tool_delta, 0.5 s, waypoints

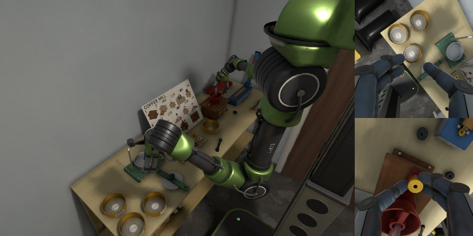R 307 825 1342, 1 100 -5, 99 -1 -16, 17, tips 0 -17 145, 12 16 146, -12 18 146. L -114 608 507, -29 95 5, -15 -10 98, 30, tips 0 24 146, 12 -23 147, -12 -23 147. Base. Camera 1765, 0 62 78, 100 1 0

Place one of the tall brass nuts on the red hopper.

R500500506500500503486t500508497i500493497m500491497 L501499500500500500501t500501500i500500500m500500500 B500500500
